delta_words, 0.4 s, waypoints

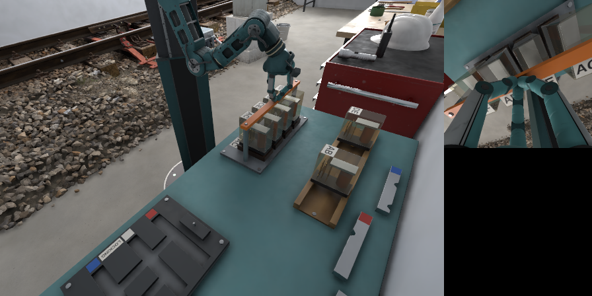R 167 401 711, 2 100 -1, -99 2 14, 1, tips 0 -9 153, 7 4 153, -8 4 153. Base. Camera 589, -4 66 75, 100 6 0

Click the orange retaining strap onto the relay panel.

R left 1 up 21 near 3 tipaway 0 open 1t500499500i501500500m500500500 B500500500
